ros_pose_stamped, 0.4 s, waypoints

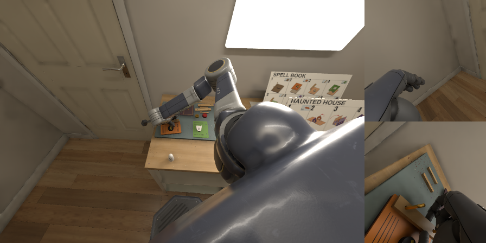R 473 -323 24, -22 -32 -92, 79 -61 2, 8, tips 17 32 106, 18 64 108, 6 45 63, -11 44 55, -22 42 51. L 310 393 299, 35 -11 -93, -84 -48 -25, 96, tips 15 12 123, 21 -106 124, 4 -106 125, -13 -107 122, -28 -104 102. Base. Head -41 52. Camera 88 -50 627, 47 -41 -79, -66 -75 0
right_pose: {position: {x: 0.4727, y: -0.3226, z: 0.0237}, orientation: {x: 0.881, y: 0.429, z: -0.175, w: 0.098}}
right_gripper: {position: 0.0077}
right_thumb: {thumb_x: 0.0172, thumb_y: 0.0316, thumb_z: 0.1055}
right_index: {index_x: 0.0176, index_y: 0.0639, index_z: 0.1081}
right_middle: {middle_x: 0.0061, middle_y: 0.0447, middle_z: 0.0625}
right_ring: {ring_x: -0.0106, ring_y: 0.0438, ring_z: 0.0554}
right_little: {little_x: -0.0218, little_y: 0.0415, little_z: 0.0509}
left_pose: {position: {x: 0.3097, y: 0.3926, z: 0.2990}, orientation: {x: -0.840, y: 0.509, z: -0.181, w: 0.042}}
left_gripper: {position: 0.0960}
left_thumb: {thumb_x: 0.0150, thumb_y: 0.0120, thumb_z: 0.1231}
left_index: {index_x: 0.0211, index_y: -0.1056, index_z: 0.1242}
left_middle: {middle_x: 0.0040, middle_y: -0.1062, middle_z: 0.1253}
left_ring: {ring_x: -0.0126, ring_y: -0.1069, ring_z: 0.1215}
left_little: {little_x: -0.0282, little_y: -0.1044, little_z: 0.1022}
base: {forward: 0.0000, left: 0.0000, turn_left: 0.000}
head: {pan: -0.720, tilt: 0.902}

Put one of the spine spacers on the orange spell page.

right_pose: {position: {x: 0.4724, y: -0.3208, z: 0.0209}, orientation: {x: 0.881, y: 0.430, z: -0.174, w: 0.096}}
right_gripper: {position: 0.0141}
right_thumb: {thumb_x: 0.0171, thumb_y: 0.0275, thumb_z: 0.1054}
right_index: {index_x: 0.0176, index_y: 0.0679, index_z: 0.1071}
right_middle: {middle_x: 0.0061, middle_y: 0.0447, middle_z: 0.0629}
right_ring: {ring_x: -0.0103, ring_y: 0.0429, ring_z: 0.0557}
right_little: {little_x: -0.0210, little_y: 0.0407, little_z: 0.0517}
left_pose: {position: {x: 0.3099, y: 0.3928, z: 0.2990}, orientation: {x: -0.840, y: 0.509, z: -0.181, w: 0.041}}
base: {forward: 0.0001, left: 0.0001, turn_left: 0.000}
head: {pan: -0.719, tilt: 0.902}
